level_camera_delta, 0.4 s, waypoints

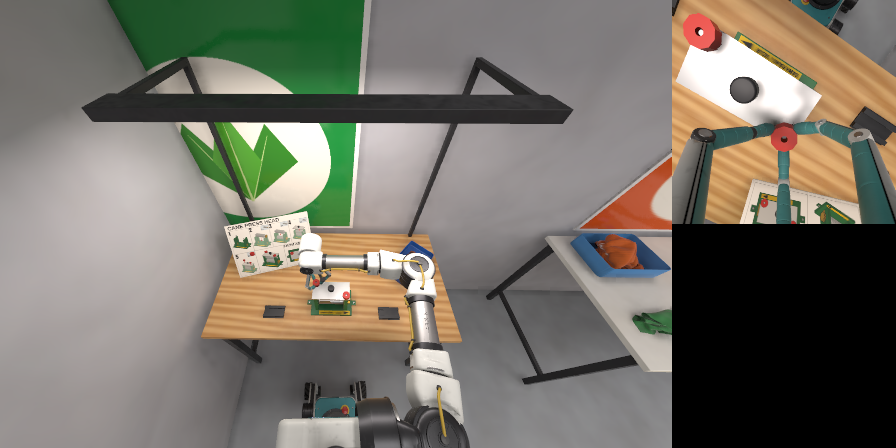R -94 956 473, 0 100 1, -100 0 -1, 27, tips 0 -20 199, 18 10 199, -17 9 199. Base. Camera 1119, 0 76 66, 100 0 0

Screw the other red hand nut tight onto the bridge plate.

R500503500500623500485t501515496i480488492m518488493 B500500500
